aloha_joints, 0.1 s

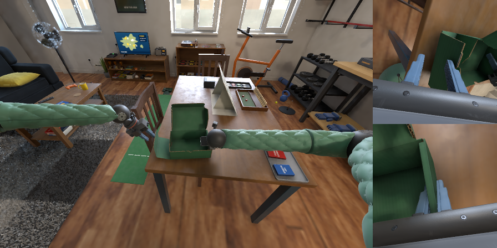R joints 70 47 -95 125 -151 76 -96, 692 -129 31, 61 3 -79, 5 -100 0, 9. L joints 96 59 -115 117 97 -42 55, 683 204 86, 11 -50 -86, 4 -86 51, 39. Torso joints 624. Base. Head 0 40. Camera 145 1 643, 76 0 -65, 0 -100 0
[1.667, 1.033, -2.006, 2.048, 1.685, -0.732, 0.962, 0.35, 1.213, 0.823, -1.653, 2.180, -2.637, 1.326, -1.668, 0.08, 0.624, 0.000, 0.000, 0.000, -0.002, 0.700]

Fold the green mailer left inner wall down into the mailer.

[1.653, 1.050, -2.002, 2.078, 1.599, -0.644, 1.040, 0.48, 1.200, 0.820, -1.657, 2.177, -2.681, 1.322, -1.644, 0.00, 0.624, 0.000, 0.000, 0.000, -0.003, 0.700]
